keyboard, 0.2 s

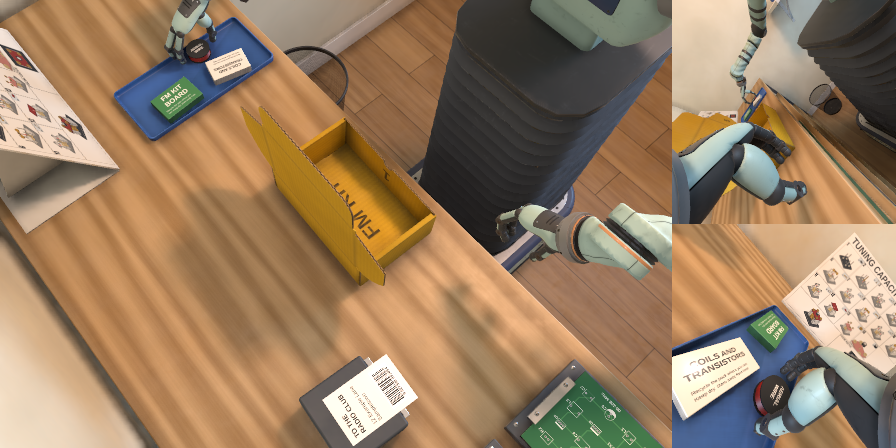R -284 955 785, 1 100 0, -76 0 -65, 61, tips 13 3 105, 18 76 106, 4 76 106. L 265 849 332, -9 99 -8, 67 0 -74, 35, tips 13 -15 104, 18 -63 105, 3 -63 105. Base. Camera 979, -1 92 40, 100 1 0

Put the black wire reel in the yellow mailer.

R> f8
